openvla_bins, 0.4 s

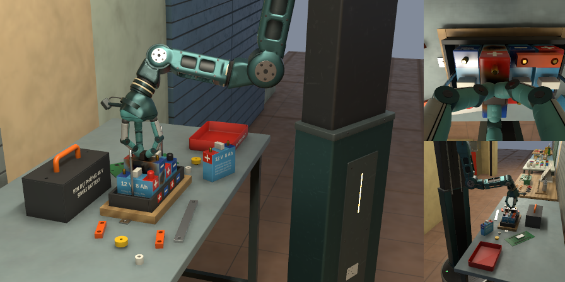R -183 28 1453, 0 94 35, 75 -23 62, 6, tips 0 -6 149, 6 3 149, -19 11 150. Base. Camera 1450, 0 -94 -35

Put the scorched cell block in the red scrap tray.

128 84 112 128 128 128 37 128 129 128 128 128 128 128 128 129 128 128 128
